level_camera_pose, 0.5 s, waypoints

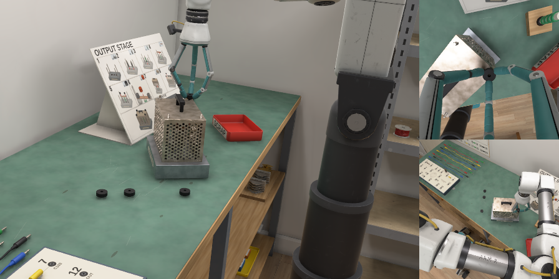R -18 384 1341, 0 100 0, 89 0 46, 19, tips 0 -17 197, 16 7 198, -12 6 197. Base. Camera 560, 3 36 93, 100 -9 0
R496596585500600500589500546019t500500500i500500500m500500500 B500500500

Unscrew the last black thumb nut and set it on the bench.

R496596585500600500593500538005t500513496i479490491m514493494
